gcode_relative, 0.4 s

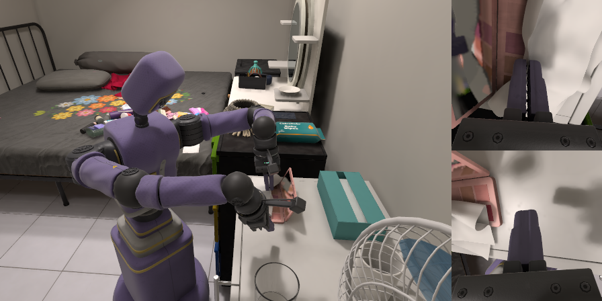R 499 106 53, 8 52 -85, 67 -66 -34, 0. L 383 236 39, 22 -2 -97, -69 -71 -14, 2. Camera 806 -287 548, -66 56 -51, 65 76 0

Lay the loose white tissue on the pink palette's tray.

T2 G91 G1 X10.7 Y9.8 Z-12.4 A0.9 B-0.4 C0.0 S0.0
